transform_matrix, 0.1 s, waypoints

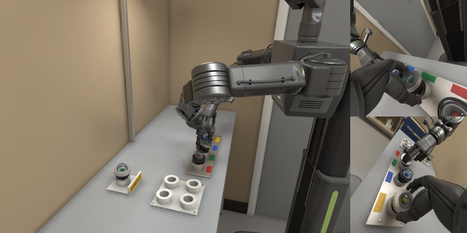R 354 -190 71, -1 -2 -100, 50 87 -2, 58, tips 13 3 104, 20 74 105, 5 74 105, -8 36 47, -18 35 42. L 378 -12 71, 0 1 -100, 59 81 1, 62, tips 13 -3 105, 20 -77 105, 7 -77 105, -8 -34 53, -18 -33 49. Base. Camera 376 892 547, 13 -92 -37, -99 -14 1
right matrix: -0.866 0.499 -0.011 0.354 0.499 0.866 -0.022 -0.190 -0.002 -0.025 -1.000 0.071; gripper: 0.058; thumb: 0.013 0.003 0.104; index: 0.020 0.074 0.105; middle: 0.005 0.074 0.105; ring: -0.008 0.036 0.047; little: -0.018 0.035 0.042
left matrix: -0.811 0.585 -0.003 0.378 0.585 0.811 0.010 -0.012 0.009 0.007 -1.000 0.071; gripper: 0.062; thumb: 0.013 -0.003 0.105; index: 0.020 -0.077 0.105; middle: 0.007 -0.077 0.105; ring: -0.008 -0.034 0.053; little: -0.018 -0.033 0.049
base: 0.000 0.000 0.000

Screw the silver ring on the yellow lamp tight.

right matrix: -0.995 0.102 -0.004 0.355 0.102 0.995 0.005 -0.187 0.005 0.004 -1.000 0.073; gripper: 0.061; thumb: 0.013 0.002 0.104; index: 0.020 0.076 0.105; middle: 0.005 0.075 0.105; ring: -0.008 0.035 0.051; little: -0.018 0.033 0.046
left matrix: -0.981 0.195 -0.003 0.379 0.195 0.981 -0.001 -0.015 0.002 -0.002 -1.000 0.071; gripper: 0.060; thumb: 0.013 -0.002 0.105; index: 0.020 -0.076 0.105; middle: 0.005 -0.075 0.105; ring: -0.008 -0.034 0.055; little: -0.017 -0.033 0.049
